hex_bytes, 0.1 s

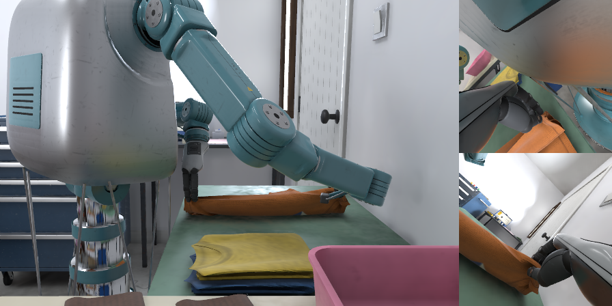R 274 249 976, -1 72 69, 2 -69 72, 0, tips 15 42 122, 22 56 125, 4 56 125. L -96 253 955, 0 99 12, -6 -12 99, 0, tips 12 -44 122, 21 -55 124, 5 -54 125. Base. Camera 1097, 0 15 99, 100 -1 0

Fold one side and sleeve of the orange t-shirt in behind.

8017A78097E481480FFFF8008008008008008008008008007FC7B58457F480C800FFF800800800800800800800800800800800800
